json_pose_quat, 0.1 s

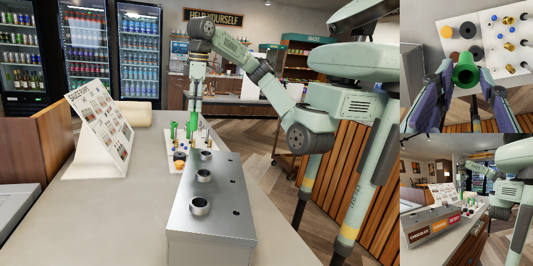R 615 -74 228, 1 0 -100, 0 -100 0, 35. Base. Camera 607 688 397, -2 -94 -34, -100 -1 8
{"arm": {"position": [0.615, -0.074, 0.228], "rotation": [0.002, 1.000, -0.001, 0.003], "gripper": 0.035}, "base": [0.000, 0.000, 0.000]}

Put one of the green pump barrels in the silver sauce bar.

{"arm": {"position": [0.612, -0.018, 0.235], "rotation": [-0.001, 1.000, 0.000, 0.003], "gripper": 0.000}}
